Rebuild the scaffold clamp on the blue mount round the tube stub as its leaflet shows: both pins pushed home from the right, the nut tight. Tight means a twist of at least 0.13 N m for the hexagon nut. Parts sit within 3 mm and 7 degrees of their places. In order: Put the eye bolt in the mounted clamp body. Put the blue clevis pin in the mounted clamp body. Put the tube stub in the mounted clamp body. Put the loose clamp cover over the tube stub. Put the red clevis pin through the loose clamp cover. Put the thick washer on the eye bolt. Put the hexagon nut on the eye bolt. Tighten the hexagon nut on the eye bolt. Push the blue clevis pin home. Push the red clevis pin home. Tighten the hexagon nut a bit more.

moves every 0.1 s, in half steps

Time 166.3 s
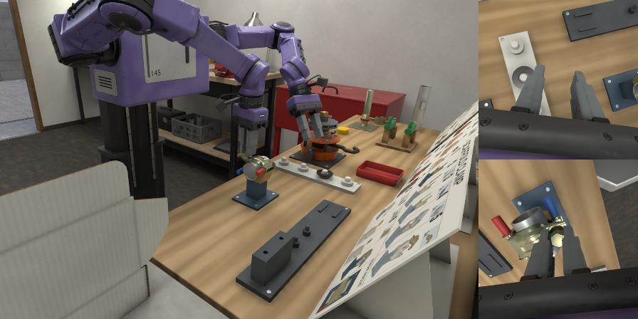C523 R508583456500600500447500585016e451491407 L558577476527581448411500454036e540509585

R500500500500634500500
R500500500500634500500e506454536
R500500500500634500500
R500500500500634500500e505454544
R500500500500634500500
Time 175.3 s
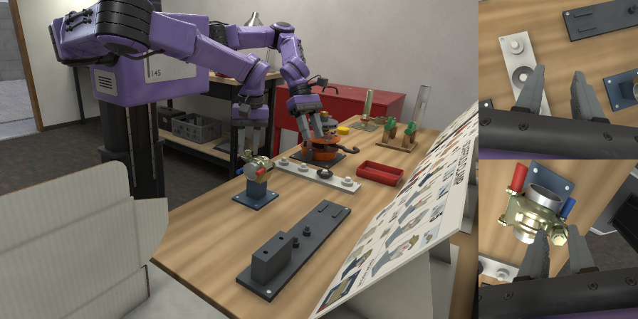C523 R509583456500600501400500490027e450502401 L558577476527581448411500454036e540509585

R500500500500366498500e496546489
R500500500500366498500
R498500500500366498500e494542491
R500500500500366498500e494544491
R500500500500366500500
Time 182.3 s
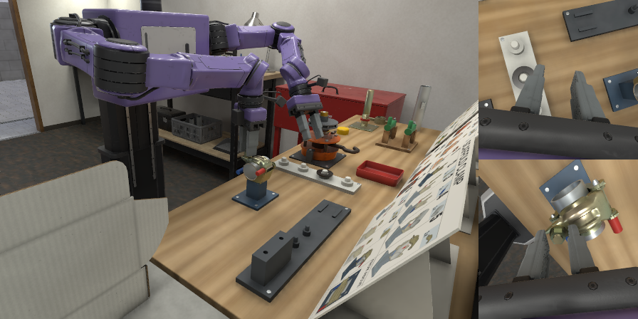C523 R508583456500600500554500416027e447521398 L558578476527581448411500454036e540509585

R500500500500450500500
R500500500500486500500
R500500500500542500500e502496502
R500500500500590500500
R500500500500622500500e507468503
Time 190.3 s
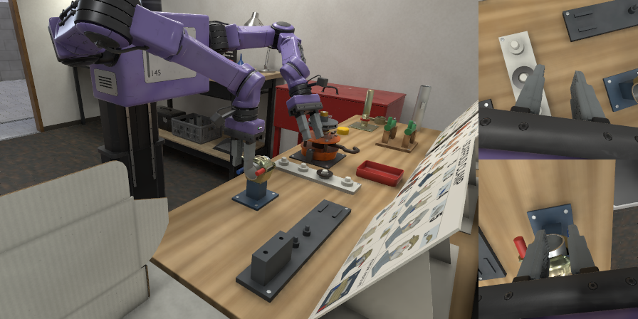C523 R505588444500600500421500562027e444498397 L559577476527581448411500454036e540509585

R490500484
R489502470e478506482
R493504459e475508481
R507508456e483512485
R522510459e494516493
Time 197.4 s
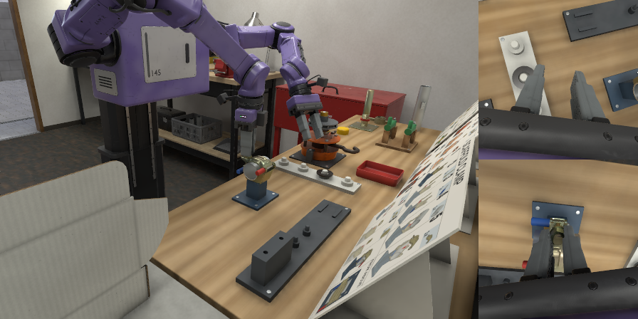C523 R508583456500600500545500589017e453483412 L558577476527581448411500454036e540509585

R502496498500626500500
R502496500500622498500e501458545
R502496500500606498500
R502496502498586500500
R502498502500566500500
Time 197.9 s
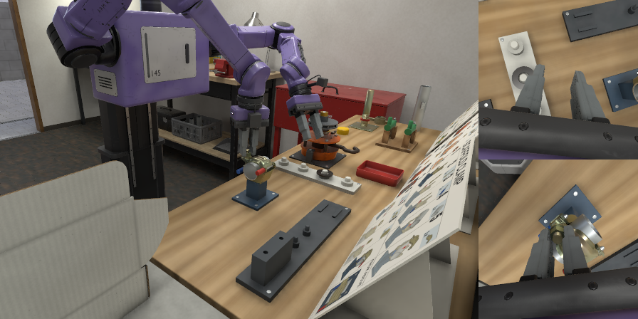C523 R508583455499600499596501528017e453474422 L558577476527581448411500454036e540509585

R503498503500552498500e500484520
R503498503500544498500
R503498503502538500500
R504498501502534500500
R504500501500530500500
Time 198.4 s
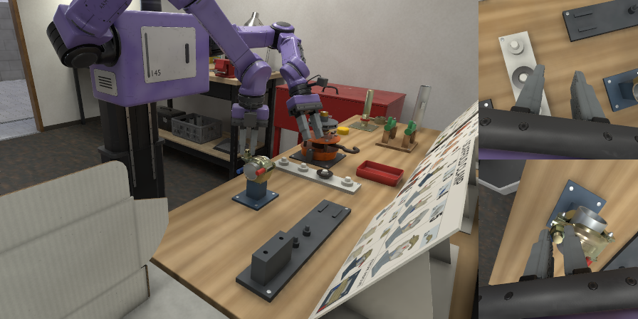C523 R508583456499600500600501497018e454472426 L558577476527581448411500454036e540509585

R504502501501526494500
R504500499498524500500
R504500499498516502500
hold
hold
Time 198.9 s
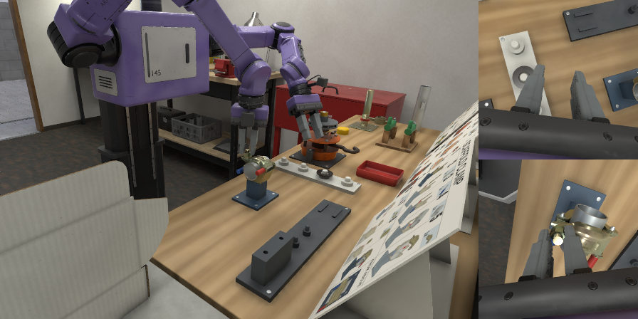C523 R508583456499600500599501484019e454471429 L558577476527581448411500454036e540509585

hold
hold
hold
hold
hold
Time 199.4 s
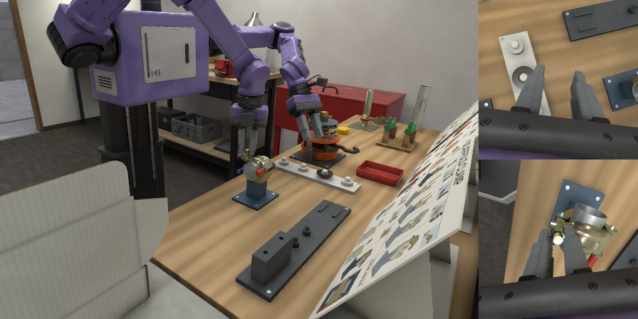C523 R508583456500600500599500484019e454470429 L558577476527581448411500454036e540509585

hold
R502500500500500500500
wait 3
R500500500
hold
hold
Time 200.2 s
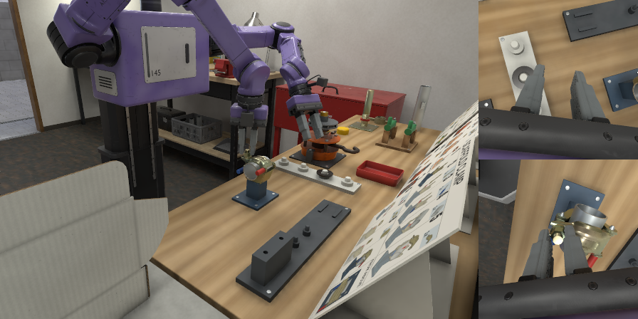C523 R508583456500600500599500484019e454470429 L558577476527581448411500454036e540509585

hold
R500500498500500500510
R502500498
R504502499500502498500
hold
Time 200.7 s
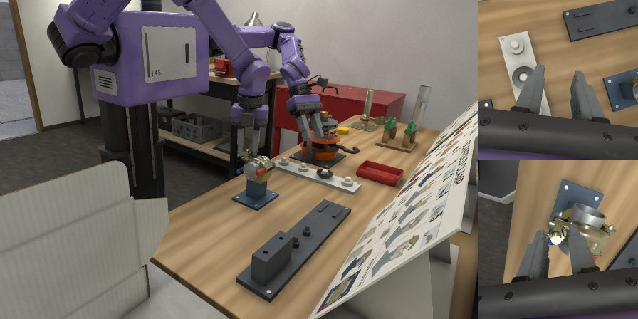C523 R509583456500600500599500484029e454470429 L559577476527581448411500454036e540509585

hold
hold
hold
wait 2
R500492500
R502480500500500500540
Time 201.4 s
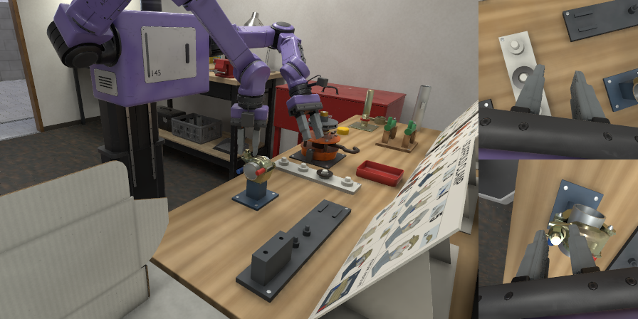C523 R509583456501600500599499484029e454470429 L559577476527581448411500454036e540509585

R503458495500500500540
R509440492500500500540
R514422487500500500527e470476484
R519416486
R517428484
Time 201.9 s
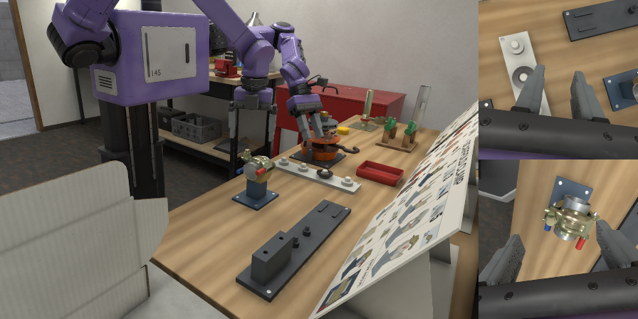C523 R511569454501600500599499483094e448465427 L558577476527581448411500454036e540509585

R514450489
R509474494
hold
hold
hold
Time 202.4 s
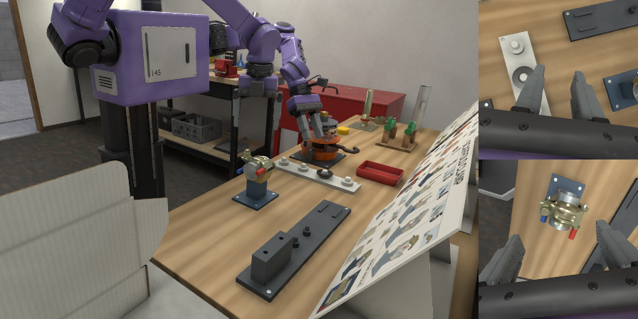C523 R513563452500600500599499484094e446463427 L559577476527581448411500454036e540509585

hold
hold
hold
hold
hold
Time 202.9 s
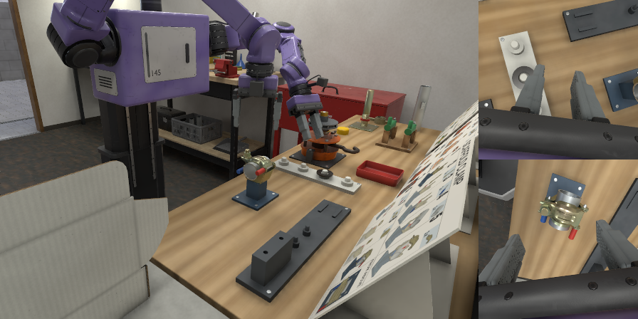C523 R513563452500600500599499484094e446463427 L559577476527581448411500454036e540509585

hold
hold
hold
hold
hold
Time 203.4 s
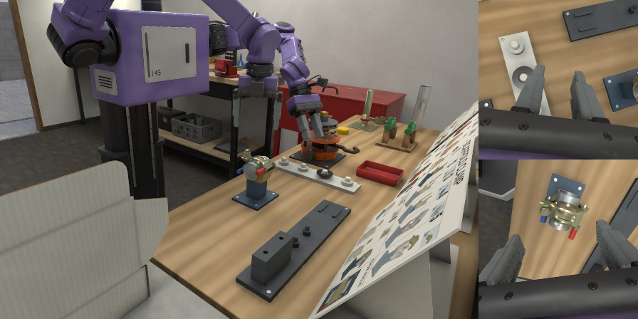C523 R513563452500600500599499484094e446463427 L559577476527581448411500454036e540509585

done
